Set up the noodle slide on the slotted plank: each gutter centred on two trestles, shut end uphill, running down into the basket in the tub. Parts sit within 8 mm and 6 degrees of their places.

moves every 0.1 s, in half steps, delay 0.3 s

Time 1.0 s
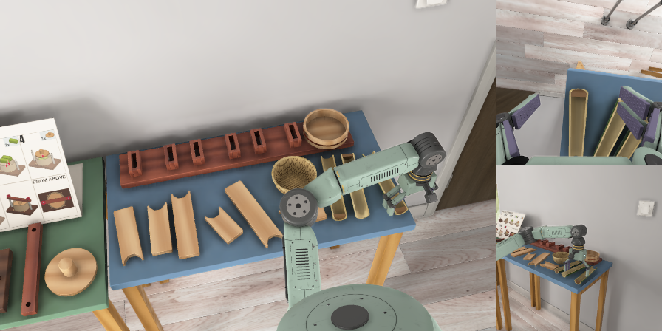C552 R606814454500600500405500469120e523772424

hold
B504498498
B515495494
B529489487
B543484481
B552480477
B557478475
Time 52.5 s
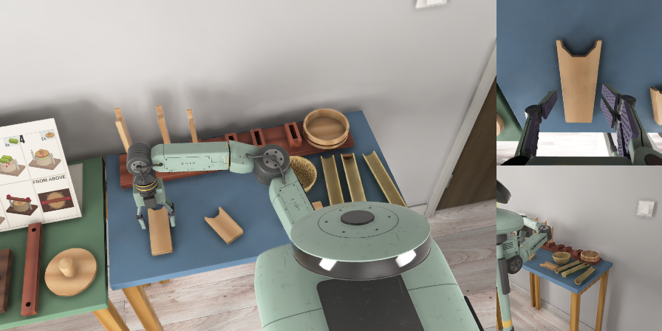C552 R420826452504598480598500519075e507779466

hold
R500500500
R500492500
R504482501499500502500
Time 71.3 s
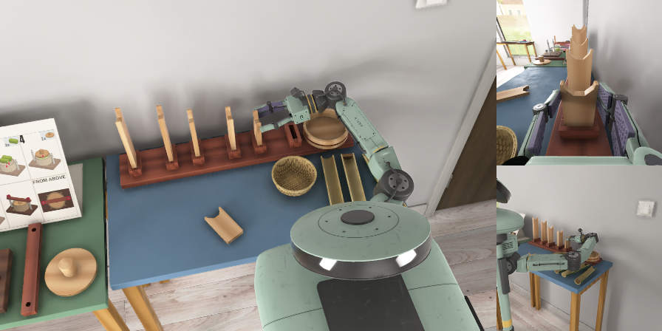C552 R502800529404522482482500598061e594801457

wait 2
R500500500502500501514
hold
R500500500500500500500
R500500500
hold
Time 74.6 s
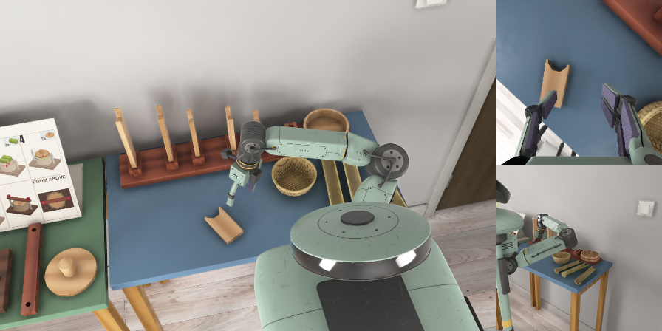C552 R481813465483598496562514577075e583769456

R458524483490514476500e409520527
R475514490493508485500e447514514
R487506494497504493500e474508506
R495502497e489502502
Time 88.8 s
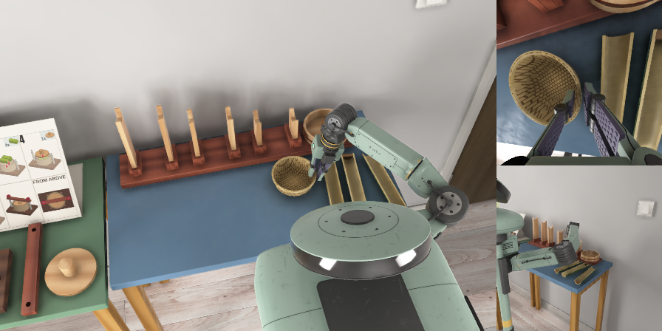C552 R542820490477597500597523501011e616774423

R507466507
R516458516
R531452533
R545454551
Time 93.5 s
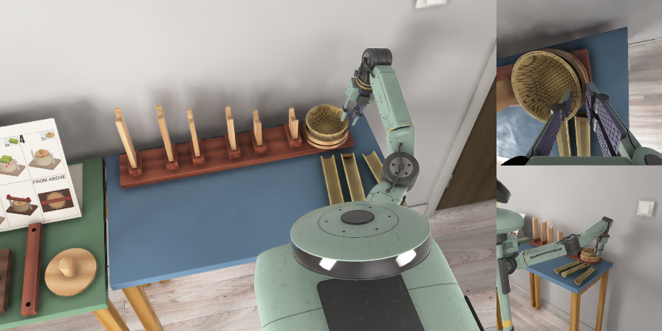C552 R574810539477597500597523501023e593776453

R539502412500488490500
R540508404500488490500
R540510404500488490500
R540512404500488490500
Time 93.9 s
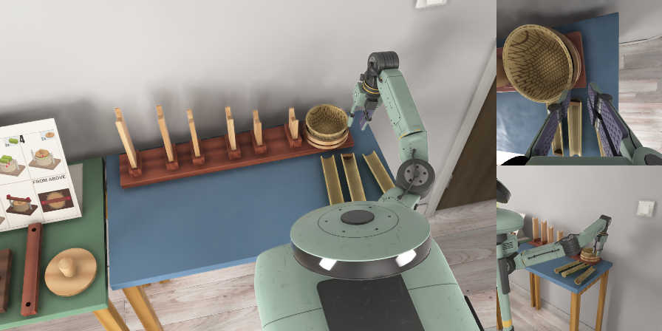C552 R580807528482598499598518506034e600773445

R540518406500486490500
R537528411500486490500
R533536421500488490500
R529540430500488490500
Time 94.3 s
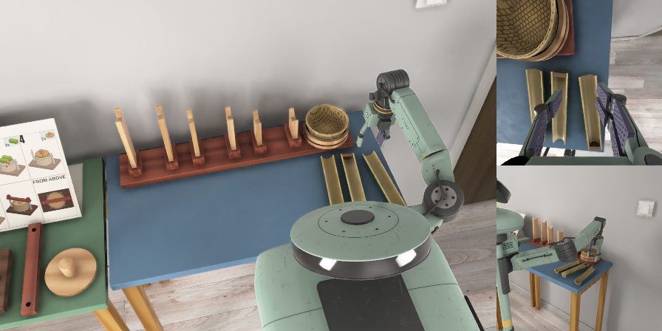C552 R588810508490599499598510515058e614772426

R525538439501488491500
R519530455
R513520470499496497500
R507512483499496497500
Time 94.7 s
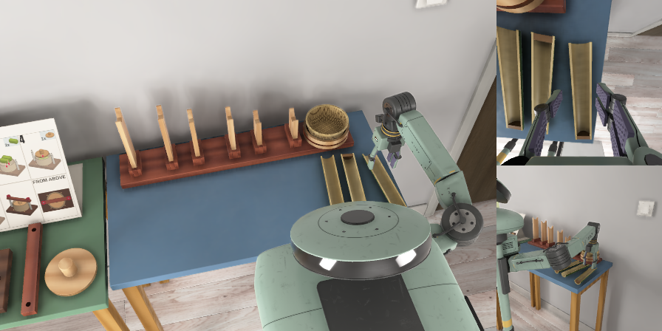C552 R595817492497600499597503524058e621773410

hold
hold
R502500501
hold
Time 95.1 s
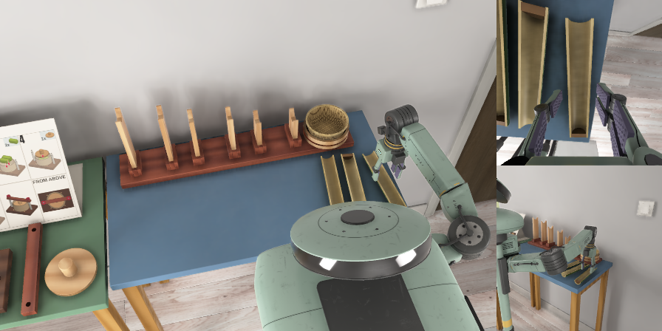C552 R597821487500600500596500527058e624776402

hold
R500508500
R498516499500502500500
R498524499
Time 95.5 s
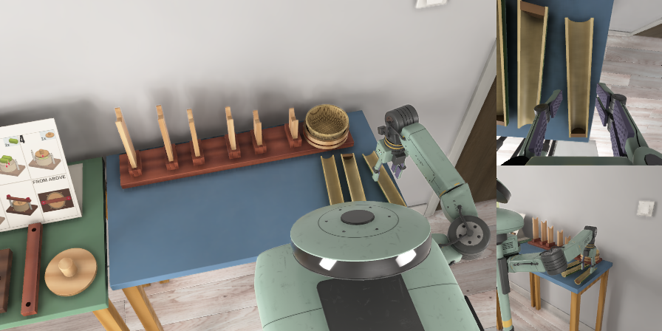C552 R597821487500600500596500527058e624776402

R500530500
R500528500
R500520500498500499482
R500512500
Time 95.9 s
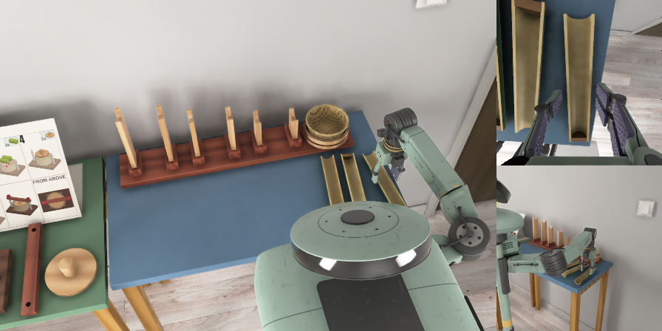C552 R597824487500600500596500527058e624777402

hold
hold
hold
R500492500
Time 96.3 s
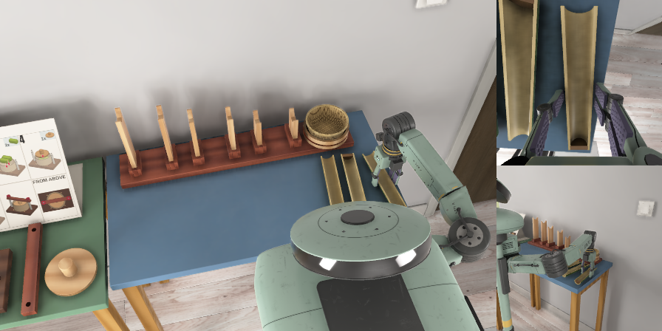C552 R597828487500600499596500527048e625779402

R497480501500502500495
R487462505500510500500
R472448512498520499500
R455438520497530501500
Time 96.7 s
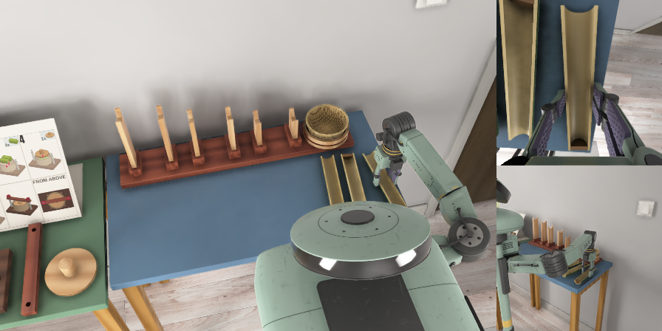C552 R597827487500600499596500526043e625779402

R444436525496538499500
R434440529496546499500e469466556
R424444533496550499500e469480566
R416452534494552501500e463478567
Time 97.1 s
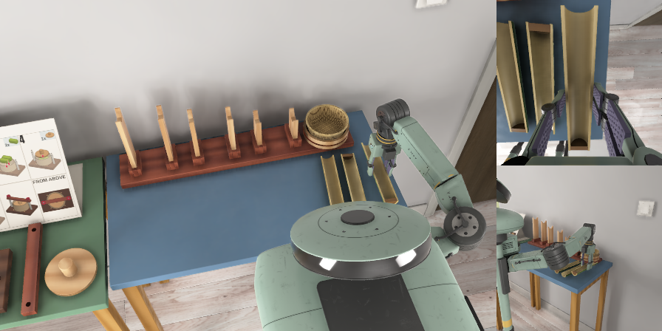C552 R590817490500600498599500510043e622772406

R413460537496552502500
R411466538496552502500
R411470538496550502500
R408470539496550502500e453492565
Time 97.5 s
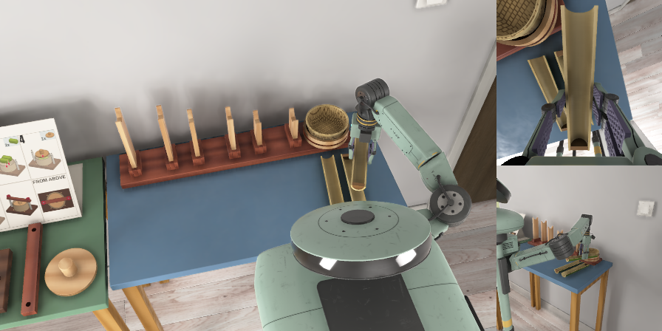C552 R574805496499600494597500475043e615766419

R410472540496550502500e451498564
R410472540498550503500e450502562
R408470539498552503500e446500560
R411470538498550503500e445494552
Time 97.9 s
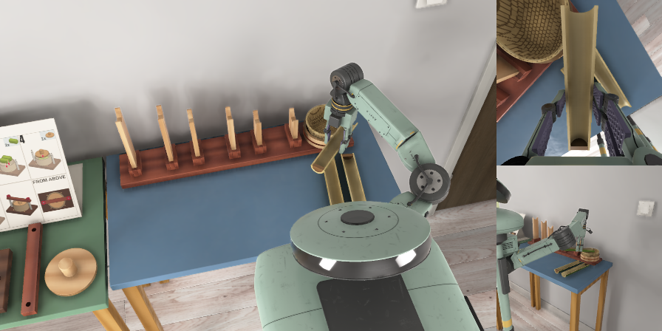C552 R555799504495600492582499442043e604760431

R408470541499552504500e438486547
R408472541499552504500e437498549
R410472540499550504500e437502546
R424480543501540503500
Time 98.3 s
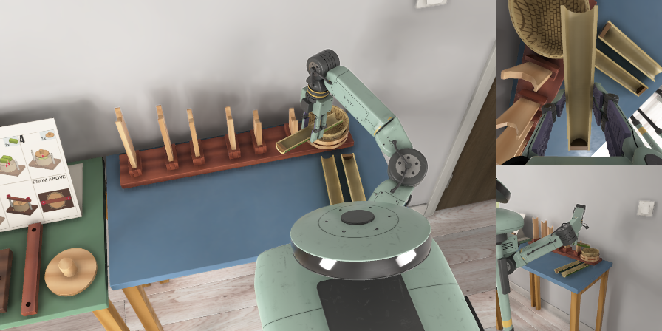C552 R537793512490599492556499417043e592759444

R437488549501532503500
R456500553501522503500
R474508552502512501500
R488508543
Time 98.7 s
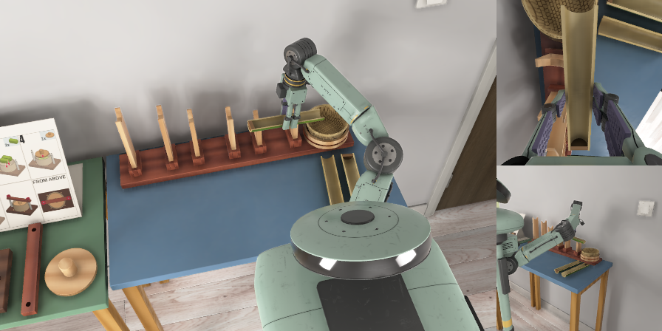C552 R519788521486599495526499403043e579758453

R494506530
R499504516
R499502509
hold
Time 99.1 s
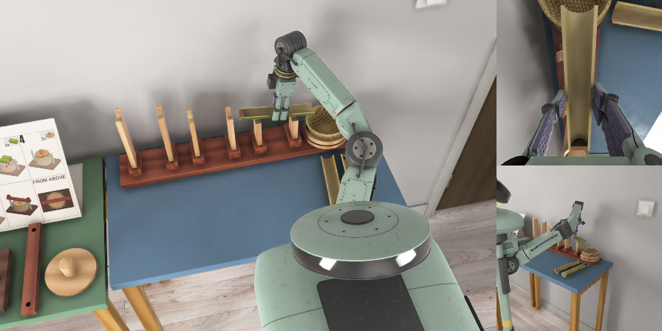C552 R514789530485599496519499402043e567760459

hold
hold
R501508498499502502500
R501516498
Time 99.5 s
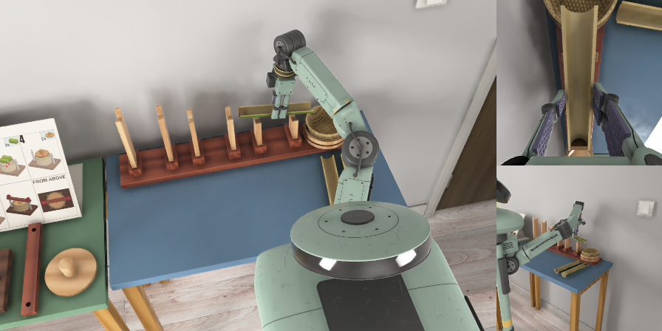C552 R514789532485599497519500402043e565760460

R501524498
R499526497
R501524498499500502500
R501518498
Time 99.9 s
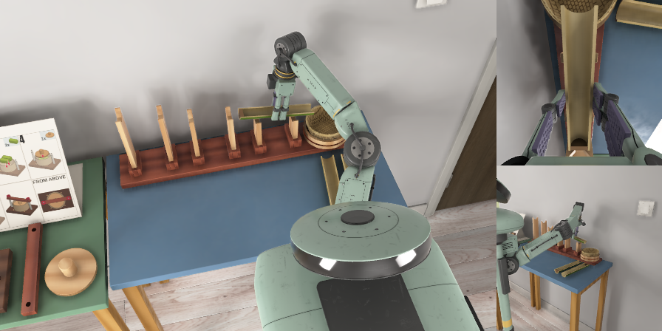C552 R514791532484599497518500402043e566761460

R500510500
R500504500500500500515
hold
R500500500
